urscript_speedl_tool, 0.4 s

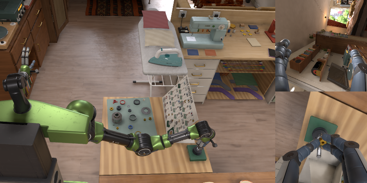R 497 1314 837, 0 100 0, -87 0 -49, 3, tips 0 -10 145, 12 10 146, -12 9 147. L -628 1028 1281, 3 -32 95, 1 95 32, 126, tips 0 75 145, 12 -74 147, -12 -74 147. Base. Camera 2203, 5 71 70, 100 -7 0

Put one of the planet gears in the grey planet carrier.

speedl(in_tool([-0.023, -0.013, 0.067, 0.00, 0.00, 0.00]), a=5) # right
rq_move(255) # right
set_thumb([0.000, 0.000, 0.000]) # right
set_index([0.000, 0.000, 0.000]) # right
set_middle([0.000, 0.000, 0.000]) # right
speedl(in_tool([0.000, 0.000, 0.000, 0.00, 0.00, 0.00]), a=5) # left
rq_move(0) # left
set_thumb([0.000, 0.000, 0.000]) # left
set_index([0.000, 0.000, 0.000]) # left
set_middle([0.000, 0.000, 0.000]) # left
set_base([0.000, 0.000, 0.000])
